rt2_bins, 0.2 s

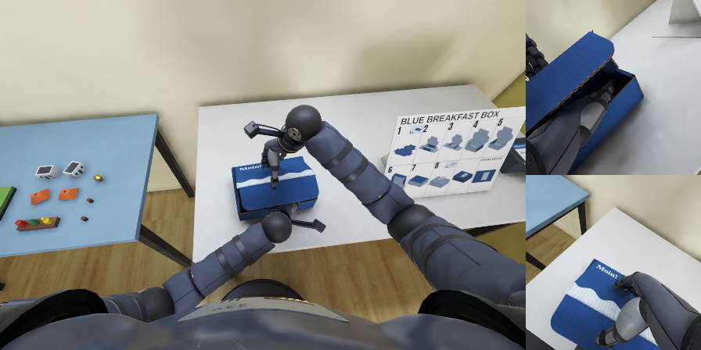R 456 -18 185, -41 13 -90, 90 22 -38, 85, tips 15 -3 124, 21 97 126, 4 97 125, -13 97 122, -28 97 106. L 394 -79 22, 1 -11 -99, -99 10 -2, 30, tips 55 -104 74, 27 -144 97, 4 -154 101, -18 -145 97, -40 -123 85. Base. Head 0 58. Camera 119 0 725, 53 0 -85, 0 -100 0

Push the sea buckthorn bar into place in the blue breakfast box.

0 128 128 128 128 128 128 29 128 128 128 128 128 128 128 128 128 128 128 128 128 128 128 131 120 128 128 132 128 177 128 128 128 128 128 128 128 128 128 128 128 128 128 128 128 128 128 128 128 128
